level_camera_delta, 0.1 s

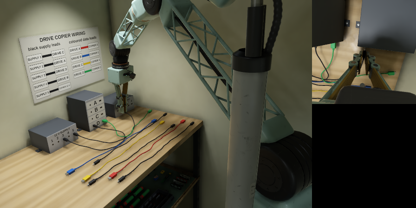R -214 553 1347, -6 100 4, 58 0 82, 10. Base. Camera 613, -2 37 93, 100 5 0

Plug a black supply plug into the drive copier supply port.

R492500503500500500490 B500500500
